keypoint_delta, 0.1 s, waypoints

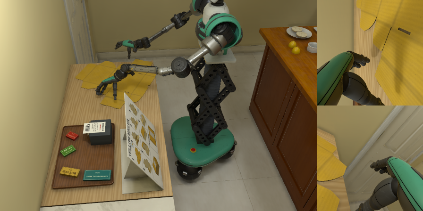R -254 1178 1905, -42 88 20, -79 -47 39, 96, tips 15 -12 123, 21 106 124, 4 106 125, -13 107 122, -28 104 102. L -308 1200 1445, -22 81 -54, 86 -10 -50, 96, tips 15 12 123, 21 -106 124, 4 -106 125, -13 -107 122, -28 -104 102. Base. Camera 2126, 0 66 75, 100 0 0

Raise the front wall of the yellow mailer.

R500528498t500500500i500500500m500500500r500500500l500500500 L498526502500500500500500500t500500500 B500500500
